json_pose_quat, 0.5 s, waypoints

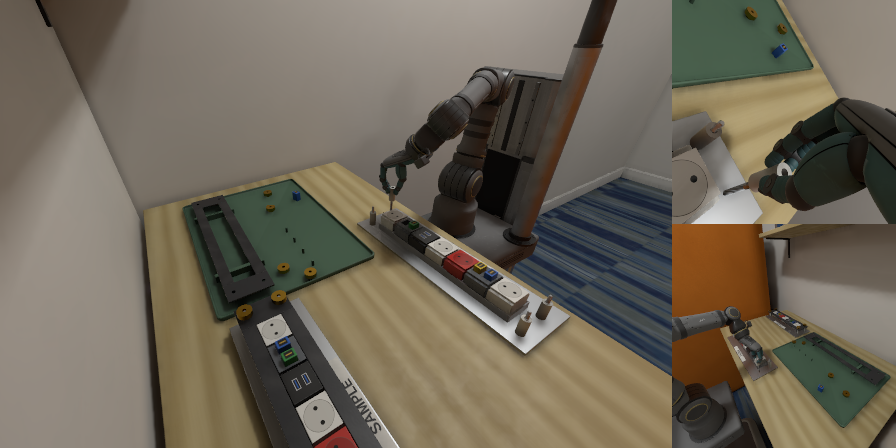R 330 14 92, -3 -3 -100, 36 -93 2, 7, tips 12 30 104, 18 48 105, 3 51 105. Base. Camera 790 554 453, -40 -73 -55, -87 50 -3
{"arm": {"position": [0.330, 0.014, 0.092], "rotation": [0.013, 0.983, 0.181, -0.018], "gripper": 0.007, "thumb": [0.012, 0.030, 0.104], "index": [0.018, 0.048, 0.105], "middle": [0.003, 0.051, 0.105]}, "base": [0.000, 0.000, 0.000]}

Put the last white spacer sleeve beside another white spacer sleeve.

{"arm": {"position": [0.330, 0.014, 0.083], "gripper": 0.000, "thumb": [0.012, 0.036, 0.102], "index": [0.018, 0.044, 0.104], "middle": [0.004, 0.047, 0.103]}}
